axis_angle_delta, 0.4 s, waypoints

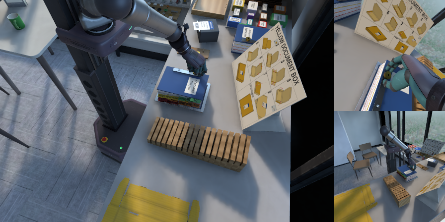R 489 101 105, 0 0 -100, 100 10 0, 30, tips 15 24 124, 24 69 125, 7 69 126, -10 41 66, -21 39 60. Base. Camera 708 -597 882, -26 47 -84, 89 45 -2

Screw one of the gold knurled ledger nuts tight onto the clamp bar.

position: 0.0 0.0 0.2; rotation: 0.00 0.01 -1.00 7.1; gripper: 1.7; thumb: 0.0 0.4 0.0; index: 0.0 -0.7 0.0; middle: 0.0 -0.8 0.0; ring: 0.0 0.0 0.0; little: -0.1 0.1 -0.1
base: 0.0 0.0 0.0
